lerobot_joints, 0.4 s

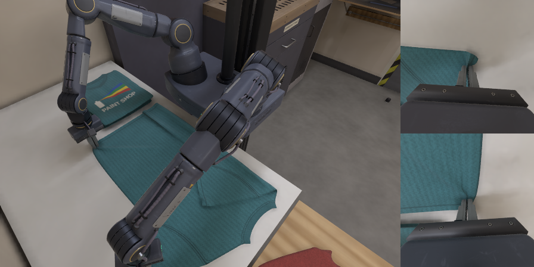R joints 15 59 14 86 -49 44 -59, 531 -221 15, 1 0 -100, 100 0 1, 2. L joints 11 75 4 43 -26 62 -119, 658 277 15, 0 -1 -100, 85 -52 1, 4. Torso joints 572. Base. Camera 668 495 756, -48 -45 -75, -69 73 0
{"right_j1.pos": 15.0, "right_j2.pos": 58.7, "right_j3.pos": 13.9, "right_j4.pos": 86.4, "right_j5.pos": -49.2, "right_j6.pos": 43.6, "right_j7.pos": -59.3, "right_grip.pos": 2, "left_j1.pos": 11.0, "left_j2.pos": 74.6, "left_j3.pos": 3.8, "left_j4.pos": 42.6, "left_j5.pos": -26.4, "left_j6.pos": 61.5, "left_j7.pos": -119.4, "left_grip.pos": 4, "t1.pos": 572.4, "forward.pos": 0.0, "left.pos": 0.0, "turn_left.pos": 0.0}

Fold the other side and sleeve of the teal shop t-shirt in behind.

{"right_j1.pos": 14.9, "right_j2.pos": 58.6, "right_j3.pos": 13.8, "right_j4.pos": 86.4, "right_j5.pos": -49.1, "right_j6.pos": 44.0, "right_j7.pos": -59.3, "right_grip.pos": 1, "left_j1.pos": 10.9, "left_j2.pos": 73.7, "left_j3.pos": 3.6, "left_j4.pos": 44.0, "left_j5.pos": -26.5, "left_j6.pos": 61.4, "left_j7.pos": -119.0, "left_grip.pos": 0, "t1.pos": 572.0, "forward.pos": -0.2, "left.pos": 0.0, "turn_left.pos": 0.0}
